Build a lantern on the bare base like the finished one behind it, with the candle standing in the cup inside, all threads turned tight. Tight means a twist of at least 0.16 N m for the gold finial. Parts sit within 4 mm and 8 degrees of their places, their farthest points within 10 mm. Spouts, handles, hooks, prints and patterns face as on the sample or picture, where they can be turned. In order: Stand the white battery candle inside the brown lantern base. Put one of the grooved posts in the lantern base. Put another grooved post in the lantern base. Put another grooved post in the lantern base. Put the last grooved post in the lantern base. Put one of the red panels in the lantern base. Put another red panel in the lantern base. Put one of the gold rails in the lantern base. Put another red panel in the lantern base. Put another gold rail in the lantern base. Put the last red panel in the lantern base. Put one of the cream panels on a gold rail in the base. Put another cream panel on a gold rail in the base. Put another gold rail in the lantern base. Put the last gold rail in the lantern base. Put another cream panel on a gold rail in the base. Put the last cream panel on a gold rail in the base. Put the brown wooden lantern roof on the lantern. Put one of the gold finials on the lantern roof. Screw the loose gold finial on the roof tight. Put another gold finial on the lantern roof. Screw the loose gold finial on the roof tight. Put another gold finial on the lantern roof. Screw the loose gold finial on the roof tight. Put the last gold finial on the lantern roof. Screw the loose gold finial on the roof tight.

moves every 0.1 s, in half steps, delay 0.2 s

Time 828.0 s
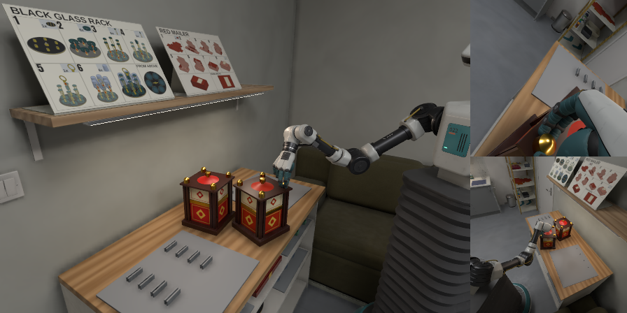C519 R556620510500600501433500426018t515530624i523563625m506564625r490541558l479540552e643607530

R502496499502620501500i499495499
R502496499502620499500r500501499l500501499
R502496501502618499500
R504496501502620499500
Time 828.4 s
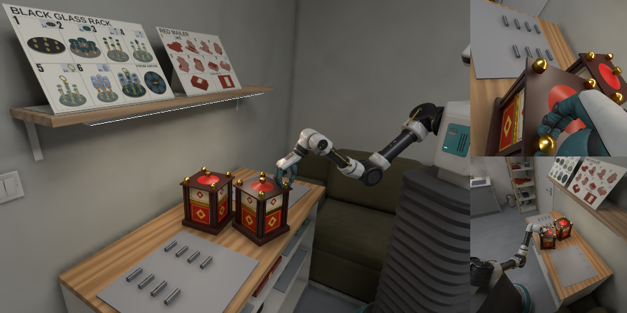C519 R556620509500600500400500498017t515530624i524562625m506564625r490541557l478541551e649611514

R504496501504620499500
R504496501502620499500
R504496501502616499500
R505496503502604499500
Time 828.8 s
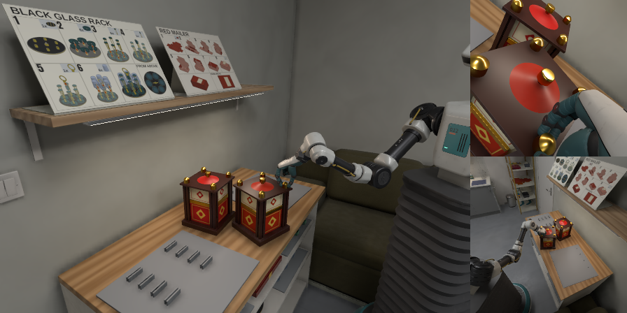C519 R556620509501600500430501571017t515530624i524562625m507564625r490542556l478542551e645602502

R504496501502592499500t499510498i499496499m500493498r499501500
R507494502500568500500t500504499i500499499m500497499r500501500
R506494500500544500500t500499500i500501500m500501500r500499500
R506496500499514498500t500498500i500503500m500503500r500499500
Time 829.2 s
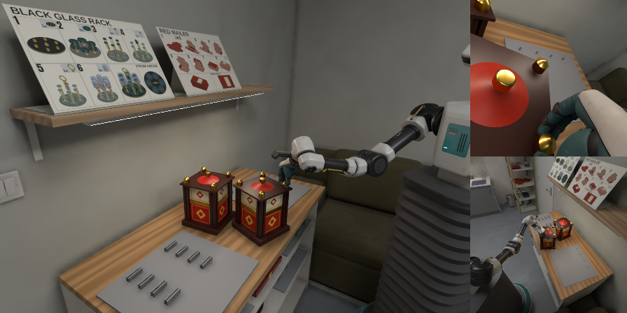C519 R555620510500600500491500600018t515530624i524562625m507564625r490542556l478542551e635585499

R506496500499486498500t500497500i500504501m500504500
R504496499498452501500i500503500
R504496499498426501500
R502498499500406500500i500502500m500501500r500500502l500499501
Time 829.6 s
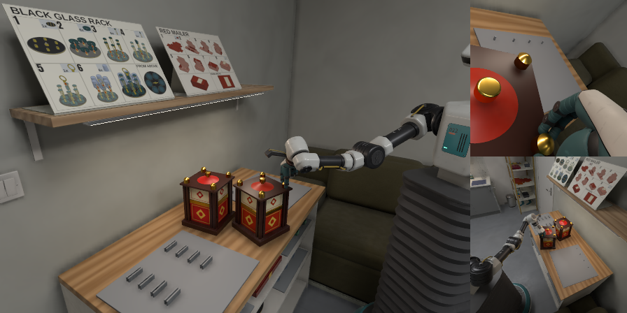C519 R556620510501600500495500600025t516526624i524566625m507567625r490542556l478542550e636587499

R502498499500392500500r500499504l501498505
R502498499501384502500t499499500l500499504
R504496499501382502500r500499506l501498504
R504496499501382502500l500499504
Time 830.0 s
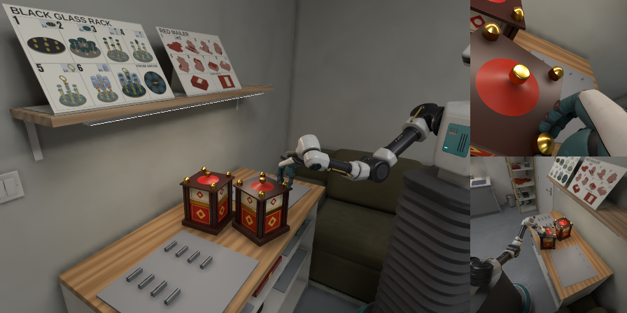C519 R556620510501600500435501576027t516526624i524568625m507569625r490541559l478540553e646604504

R503494497500382500500r500500504l501499504
R501496498500380500500r500500502
R501496498500380500500r500500502
R504496499500380500500l500500501
